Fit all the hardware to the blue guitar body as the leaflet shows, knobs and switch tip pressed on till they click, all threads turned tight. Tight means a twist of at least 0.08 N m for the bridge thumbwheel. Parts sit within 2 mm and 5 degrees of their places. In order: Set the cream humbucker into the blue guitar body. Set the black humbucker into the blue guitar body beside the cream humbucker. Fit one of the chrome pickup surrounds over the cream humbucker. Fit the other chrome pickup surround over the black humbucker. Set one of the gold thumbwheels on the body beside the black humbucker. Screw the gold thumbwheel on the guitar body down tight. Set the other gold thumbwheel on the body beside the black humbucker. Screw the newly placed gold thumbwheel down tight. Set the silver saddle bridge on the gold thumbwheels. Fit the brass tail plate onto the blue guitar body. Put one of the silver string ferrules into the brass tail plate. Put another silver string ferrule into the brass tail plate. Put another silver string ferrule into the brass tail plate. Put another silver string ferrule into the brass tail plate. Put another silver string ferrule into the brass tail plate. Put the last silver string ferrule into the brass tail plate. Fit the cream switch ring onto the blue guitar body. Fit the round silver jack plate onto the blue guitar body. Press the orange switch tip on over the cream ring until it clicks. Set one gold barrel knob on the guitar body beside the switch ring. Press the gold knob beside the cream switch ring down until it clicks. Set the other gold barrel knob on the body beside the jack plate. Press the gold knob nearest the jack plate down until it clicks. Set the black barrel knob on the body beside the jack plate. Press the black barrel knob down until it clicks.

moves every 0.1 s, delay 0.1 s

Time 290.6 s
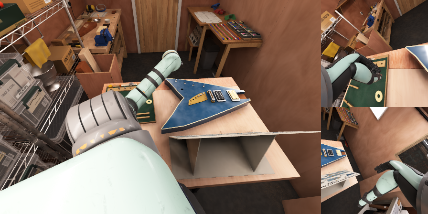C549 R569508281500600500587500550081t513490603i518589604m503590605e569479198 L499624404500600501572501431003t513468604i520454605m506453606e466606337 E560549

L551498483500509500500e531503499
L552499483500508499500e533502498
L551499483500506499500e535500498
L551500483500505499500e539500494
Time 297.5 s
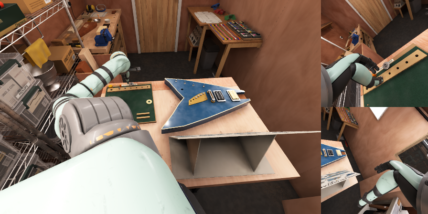C549 R569508281500600500587500550081t513490603i518589604m503590605e570479198 L444628414500600499527499404019t513477604i520445605m506445605e418587324 E560549

L473509505501502500500
L483513503
L493512501
L499509500
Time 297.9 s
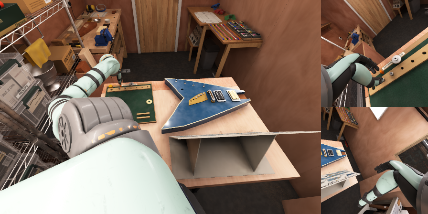C549 R569508281500600500587500550081t513490603i518589604m503590605e570479198 L435634416501600500526500403019t513477604i520445605m506445605e417588323 E560549

L501504499500501501500
hold
L501498498500500500500
hold
L502500500
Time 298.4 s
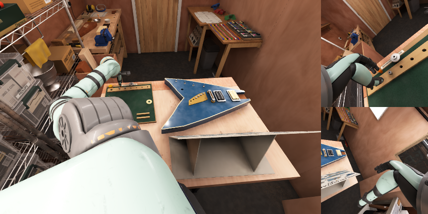C549 R569508281500600500587500550081t513490603i518589604m503590605e570479198 L435635416500600500525500403019t513477604i520445605m506445605e418588322 E560549

L508505501
L513509502500499500500
L513511502
L509510501
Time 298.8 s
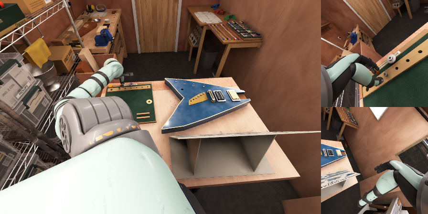C549 R569508281500600500587500550081t513490603i518589604m503590605e570479198 L440639417500600500526500403019t513477604i520445605m506445605e421591324 E560549

L505509500
L502507499
L500505498
L500503499
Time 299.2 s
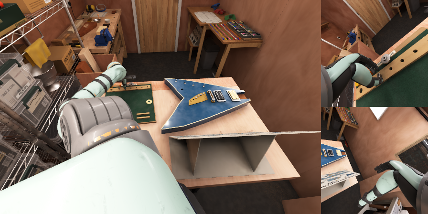C549 R569508281500600500587500550081t513490603i518589604m503590605e570479198 L441643417500600499526499403019t513477604i520445605m506445605e422593324 E560549

L500500499
hold
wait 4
L501499499
hold
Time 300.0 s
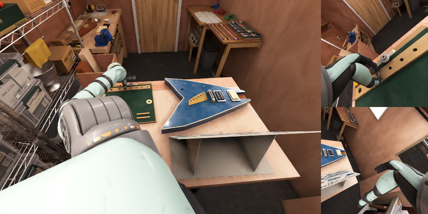C549 R569508281500600500587500550081t513490603i518589604m503590605e570479198 L441644417500600500526500403019t513477604i520445605m506445605e423593324 E560549

hold
Li500501500m500502500
Lt500496500i500505500m500505500
Lm500505500
Li500505500m500506500
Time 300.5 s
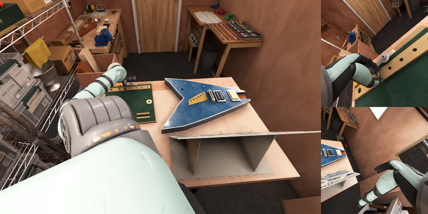C549 R569508281500600500587500550081t513490603i518589604m503590605e570479198 L441644417500600500526500403015t513475604i520448605m506447606e423593324 E560549

Lt499496500i500505500m500506500
Li500505500m500506500
Lt500496500i500506500m500506500
Lt500501500i500505500m500502499
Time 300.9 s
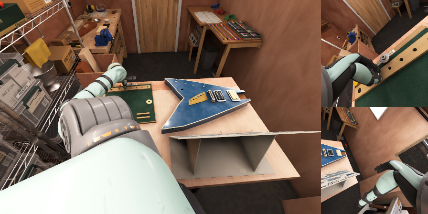C549 R569508281500600500587500550081t513490603i518589604m503590605e570479198 L441644417500600500526500403006t513472605i520453606m506453606e423593324 E560549

Lt500496499i500502499m499503498
Lt501491497i499502498m499504497
hold
Li499502499m500505498
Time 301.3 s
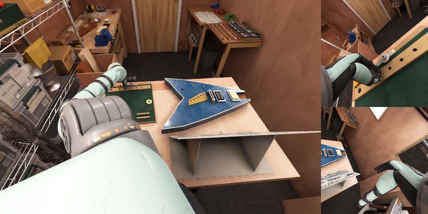C549 R569508281500600500587500550081t513490603i518589604m503590605e570479198 L441644417500600500526499403004t513471604i520455605m505454605e423593324 E560549

Lt500493498i499503499
L500496499
L500493499
L501490499
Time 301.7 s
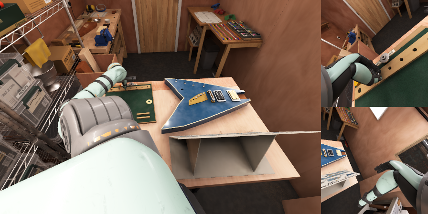C549 R569508281500600500587500550081t513490603i518589604m503590605e570479198 L441643417500600500526499403004t513471604i520455605m506454606e422593324 E560549

L501487499
L500480499
L501470498
L509466496
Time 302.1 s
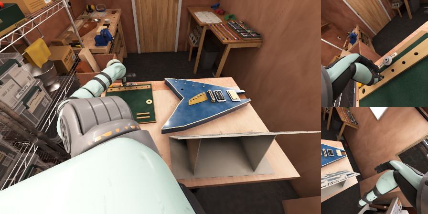C549 R569508281500600500587500550081t513490603i518589604m503590605e570479198 L441637417500600500526500403004t513471604i520455605m506454606e420589325 E560549

L520468493500499500500
L533477489500498500500t499491498i499504499
L544488486500498500500t499490497m499506497
L549495485500498500500e513505511
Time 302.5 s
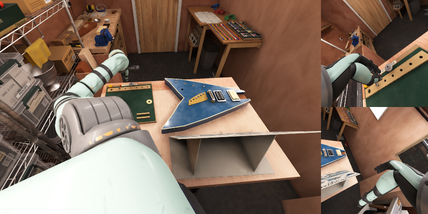C549 R569508281500600500587500550081t513490603i518589604m503590605e570479198 L452626414500600500528500404003t513470604i520455605m506454606e422588327 E560549

L551497485500497500500t500489496i499504498
L551497484
L550497484499498499500t500490497
L550497484499497499500
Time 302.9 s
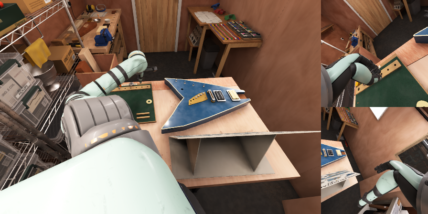C549 R569508281500600500587500550081t513490603i518589604m503590605e569479198 L474625407500600500531500405003t513470604i520455605m505454606e430592333 E560549

L550497484
L550498484500498500500
L549498484500498500500
L550498484500498499500
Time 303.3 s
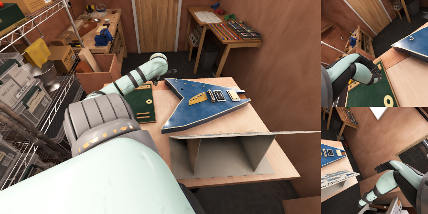C549 R569508281500600500587500550081t513490603i518589604m503590605e569479198 L496624401500600500535500406003t513470604i520455605m505454606e445598338 E560549

L550499484500498499500
L549499483500498500500
L549499483500497500500
L548499484
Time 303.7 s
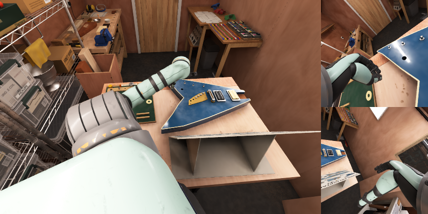C549 R569508281500600500587500550081t513490603i518589604m503590605e569479198 L517625395500600500538500408003t513470604i520455605m505454606e466604339 E560549

L547499484500498499500e545504497
L543501485500498499500e540501497
L537503487500498500500e534499496
L527508490
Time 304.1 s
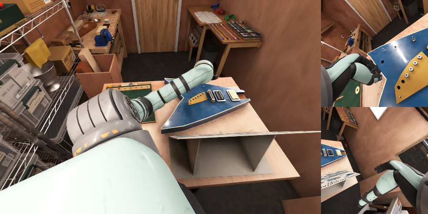C549 R569509281500600500587500550081t513490603i518589604m503590605e569479198 L537626389500600500541500409003t513470604i520455605m505454606e484605338 E560549

L517512493
L508513496
L502510498t499491497i500503499
L499506498t499493498i500502500m500505498
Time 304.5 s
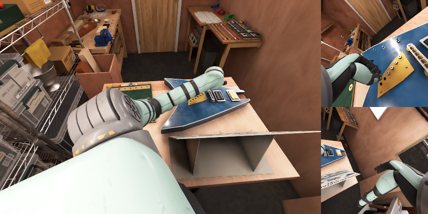C549 R568509281500600500587500550081t513490603i518589604m503590605e569479198 L544632387500600500542500409003t513470604i520455605m505454606e486605337 E560549

hold
hold
Lm499506497
hold
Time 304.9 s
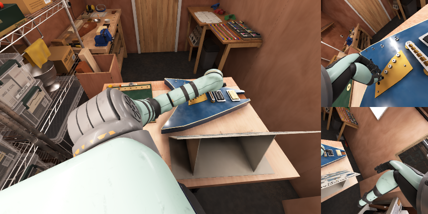C549 R569509281500600500587500550081t513490603i518589604m503590605e569479198 L544633386500600500542500409003t512470604i520455606m506454606e486605337 E560549

L499499499
L499500498
L499501497
L499501497
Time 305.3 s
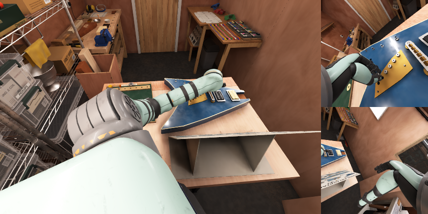C549 R569509281500600500587500550081t513490603i518589604m503590605e569479198 L544634386500600500542500409003t512470604i520455606m505454606e486606337 E560549

L499501498
L499501498
L499500498
L499500498
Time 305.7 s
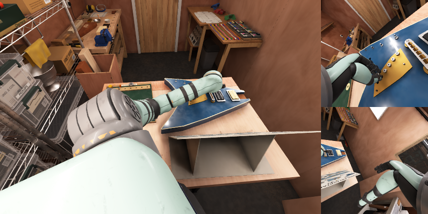C549 R569509281500600500587500550081t513490603i518589604m503590605e569479198 L544635386500600500542500409003t512470604i520455606m505454606e485606337 E560549

L500500499
L500500499
hold
L499499498
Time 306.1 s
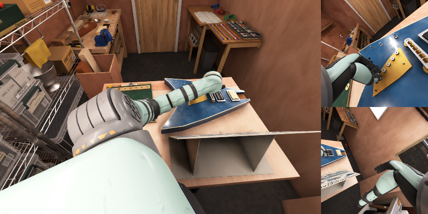C549 R569509281500600500587500550081t513490603i518589604m503590605e569479198 L544636386500600500542500409003t512470604i520455606m505454606e485606337 E560549

L499500498
L499501499
L500501499
L500501499
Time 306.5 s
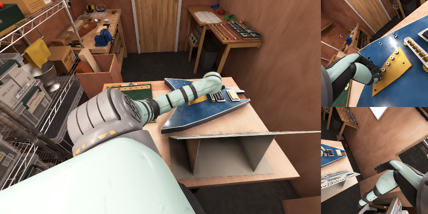C549 R569509281500600500587500550081t513490603i518589604m503590605e569479198 L544637386500600500542500409003t512470604i520455606m505454606e485606337 E560549

hold
hold
L499498498t500493498m500505498
Lt500497499i500501499m500502499
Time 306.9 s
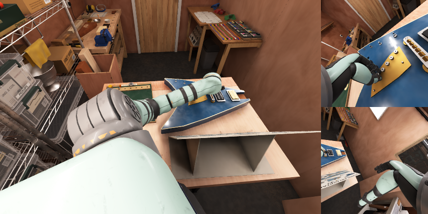C549 R569509281500600500587500550081t513490603i518589604m503590605e569479198 L544637386500600500542500409003t512470604i520455606m505454606e485606337 E560549

Lt500501500i500499500m500499500
Lt500501500
Lt500502500i500498500m500498500
Lt500502500i500497500m500498500
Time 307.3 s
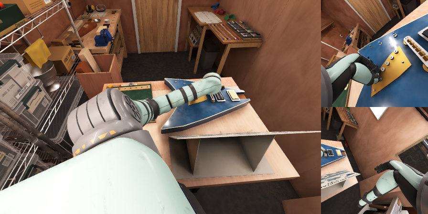C549 R569509281500600500587500550081t513490603i518589604m503590605e569479198 L544637386500600500542500409006t512472605i520454606m505453606e485606337 E560549

Lt500504500i500496500m500496500
Lt500506500i500491500m500491500
Lt500503500m500493500
Li500495500
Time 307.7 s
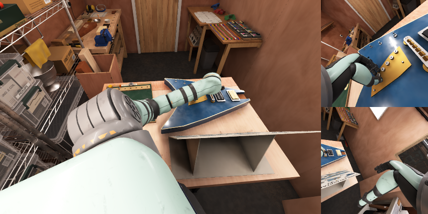C549 R569509281500600500587500550081t513490603i518589604m503590605e569479198 L544637386500600500542500409017t512477605i520448605m505447606e485606337 E560549

Lm500499499
L500496499
L500492499
L500488498
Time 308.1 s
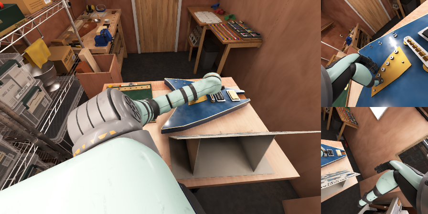C549 R569509281500600500587500550081t513490603i518589604m503590605e569479198 L544636386500600500542500409020t512477605i520445605m505444605e485606337 E560549

L499485498e502498502
L489483501
L476481504
L463485507500499500500
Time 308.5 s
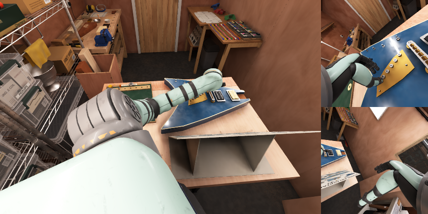C549 R569509281500600500587500550081t513490603i518589604m503590605e569479198 L540630387500600500542500409020t512477605i520445605m505444605e482606337 E560549

L453492509
L449497510e454496503
L449498510e452492504
L449497510e453490501
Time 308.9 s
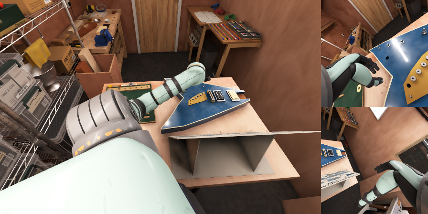C549 R569509281500600500587500550081t513490603i518589604m503590605e569479198 L521628391501600500542500409020t512477605i520445605m505444605e463605338 E560549

L450497510
L450497510
L450498510
L449498510
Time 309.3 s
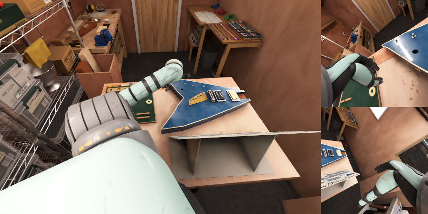C549 R569509281500600500587500550081t513490603i518589604m503590605e569479198 L498627396501600500542499409020t512477605i520445605m505444605e444600336 E560549

L449498510
L449498510
L450499510
L450499510
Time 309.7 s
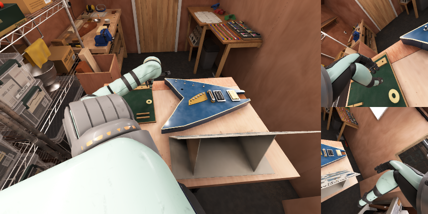C549 R569508281500600500587500550081t513490603i518589604m503590605e570479198 L476627401501600500542499409020t512477605i520445605m505444605e429594330 E560549

L449499510
L450500510
L450500510
L451500510
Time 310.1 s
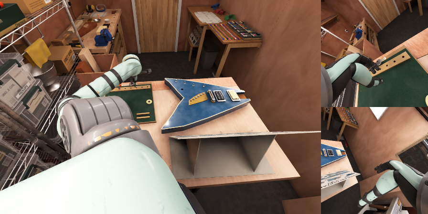C549 R569508281500600500587500550081t513490603i518589604m503590605e570479198 L454628406501600499542499409020t512477605i520445605m505444605e419589324 E560549

L452500509
L457501508e489490493
L463502507
L472506506
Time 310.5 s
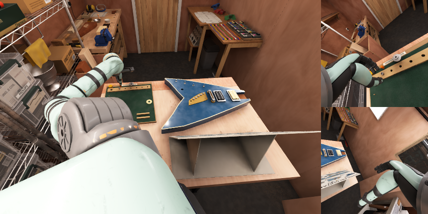C549 R569509281500600500587500550081t513490603i518589604m503590605e570479198 L434629411501600499542499409020t512477605i520445605m505444605e414585320 E560549

L481512503
L491512501
L497510500
L500506499
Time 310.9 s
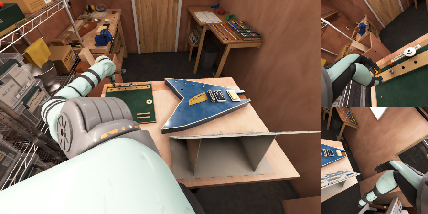C549 R569509281500600500587500550081t513490603i518589604m503590605e570479198 L426634413500600500542499409020t512477605i520445605m505444605e415586320 E560549

hold
hold
L508504504
L514509508
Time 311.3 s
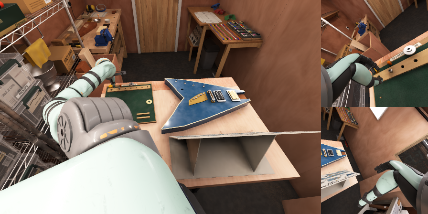C549 R569509281500600500587500550081t513490603i518589604m503590605e570479198 L426636413500600500543500409020t512477605i520445605m505444605e416587321 E560549

L514511508
L511510505
L507509502
L502508500
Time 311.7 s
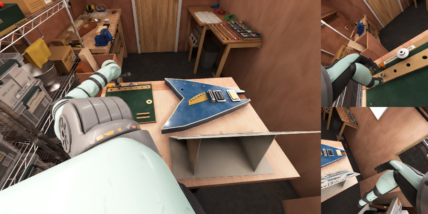C549 R569509281500600500587500550081t513490603i518589604m503590605e570479198 L432641416500600500542500409020t512477605i520445605m505444605e420590323 E560549

L500505499
L500503498
hold
hold
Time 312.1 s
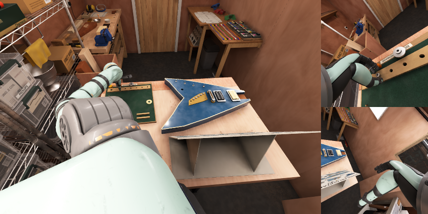C549 R569509281500600500587500550081t513490603i518589604m503590605e570479198 L432644416500600500542500409020t512477605i520445605m505444605e421591324 E560549

hold
Lt500494500i500505500m500504500
hold
Lt500494500i500506500m500504500
Lt500495500i500506500m500505500
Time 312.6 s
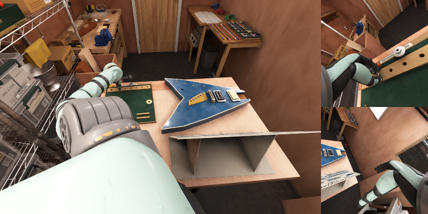C549 R569509281500600500587500550081t513490603i518589604m503590605e570479198 L432644416500600500542500409010t512472605i520450606m505448605e421591324 E560549

Lt500495500i500506500
Lt500495500i500506500m500505500
Lt500498499i499503499m500501500
Lt501494498m500502499
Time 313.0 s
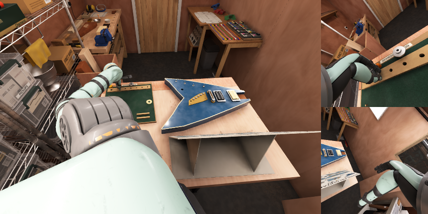C549 R569509281500600500587500550081t513490603i518589604m503590605e570479198 L432644416500600500542500409004t512470605i521455606m506451606e421591324 E560549

Lt501489496i498504498m500503498
Lt501488496m499504498
Li499506498m499505498
hold
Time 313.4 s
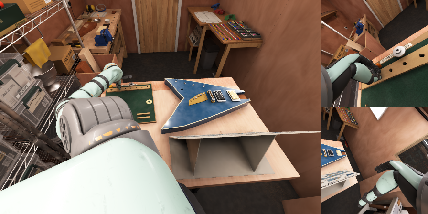C549 R569509281500600500587500550081t513490603i518589604m503590605e570479198 L432644416500600500542500409003t512468604i520454606m505451605e421591324 E560549

L500497499
L500494499
L500491499
L500488499
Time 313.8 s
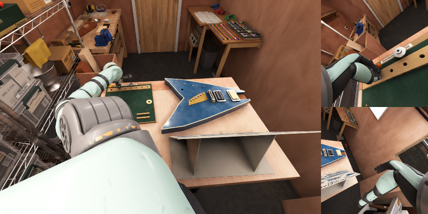C549 R569509281500600500587500550081t513490603i518589604m503590605e570479198 L432642416500600500542500409001t513467604i520456605m505451605e420591324 E560549

L501481499m500506497
L501471499
L508466496
L520467493
